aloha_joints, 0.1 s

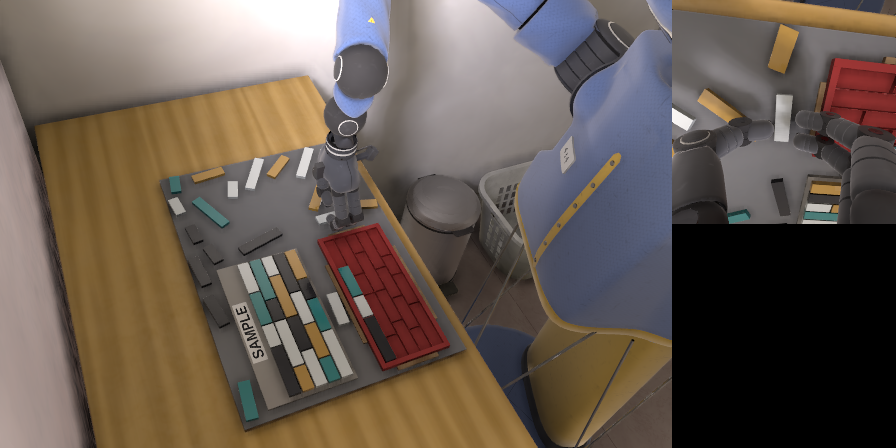R joints 115 30 -114 129 -68 11 73, 574 -86 34, 0 0 -100, -41 91 0, 24, tips 0 -24 158, 15 23 160, -15 23 160. Torso joints 593. Base. Camera 683 786 1033, -9 -64 -76, -100 3 9
[2.016, 0.521, -1.986, 2.252, -1.192, 0.184, 1.266, 0.16, 0.000, -0.024, 0.158, 0.015, 0.023, 0.160, -0.015, 0.023, 0.160, 0.593, 0.000, 0.000, 0.000]

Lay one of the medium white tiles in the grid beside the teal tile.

[2.009, 0.519, -1.988, 2.251, -1.190, 0.176, 1.267, 0.16, 0.000, -0.024, 0.158, 0.015, 0.022, 0.160, -0.015, 0.022, 0.160, 0.593, 0.000, 0.000, 0.000]
